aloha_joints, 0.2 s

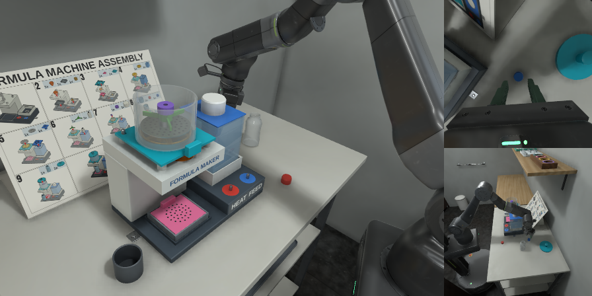R joints 18 51 66 9 57 -53, 640 -228 73, 15 10 -98, 50 -86 -1, 42. Torso joints 425. Base. Camera 286 524 516, 34 -77 -54, -88 -46 9
[0.320, 0.893, 1.155, 0.164, 0.988, -0.929, 0.38, 0.425, 0.000, 0.000, 0.000]

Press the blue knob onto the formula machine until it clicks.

[0.317, 0.915, 1.159, 0.160, 0.957, -0.929, 0.38, 0.425, 0.000, 0.000, 0.000]
